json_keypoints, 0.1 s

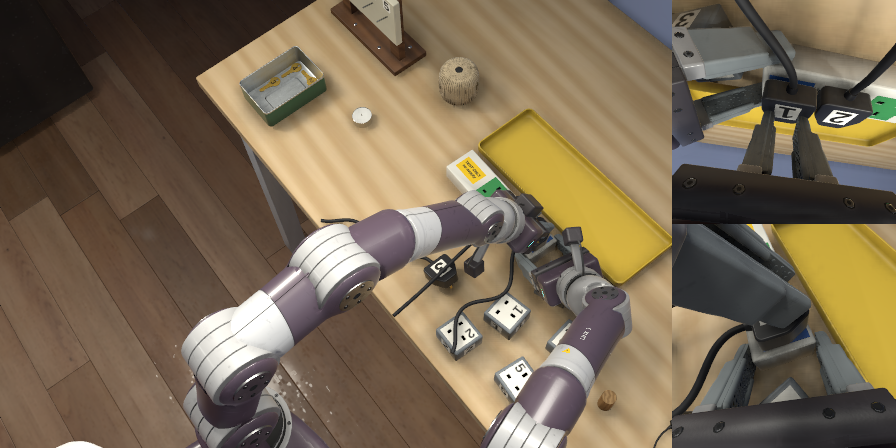R 617 205 23, 15 77 -62, 99 -15 6, 64. L 625 234 79, 61 3 -79, -5 100 0, 22. Camera 151 -188 1293, 14 45 -88, 85 -51 -12
{"right": {"points": [599.1, 113.2, 97.9, 576.1, 211.4, 20.7, 658.6, 199.0, 25.5]}, "left": {"points": [551.9, 230.6, 173.8, 624.1, 254.4, 78.7, 626.0, 212.7, 78.9]}}

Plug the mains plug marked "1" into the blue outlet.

{"right": {"points": [598.2, 113.6, 94.3, 576.6, 210.9, 16.4, 656.0, 198.9, 20.9]}, "left": {"points": [551.0, 230.8, 155.9, 620.6, 254.1, 58.7, 622.3, 212.4, 58.8]}}
